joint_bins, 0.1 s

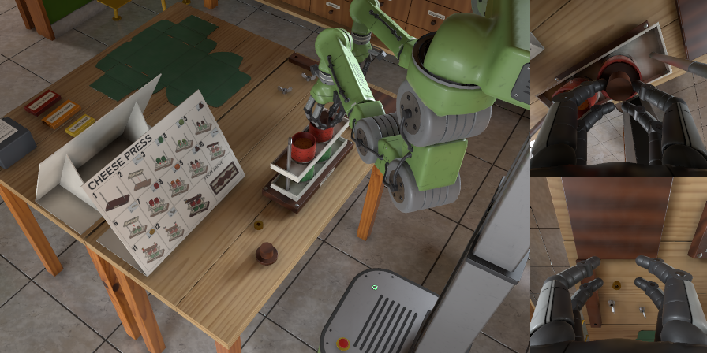R joints 29 -6 54 45 37 -114 -80, 464 -415 109, 0 0 -100, 3 100 0, 49, tips 19 -33 147, 18 32 146, -18 32 146, -18 -33 146. L joints -43 -5 67 40 136 126 -125, 414 -113 187, -1 0 -100, -55 -84 0, 33, tips 18 25 147, 18 -24 147, -18 -13 144, -18 12 144. Torso joints 829. Base. Camera -14 878 1203, 35 -55 -76, -84 -54 0

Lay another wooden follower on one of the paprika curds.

128 128 128 128 128 128 128 98 128 128 128 128 128 128 128 128 128 128 128 128 128 127 132 127 125 132 125 75 128 130 128 128 126 128 128 125 128 128 131 128 128 128 128 128
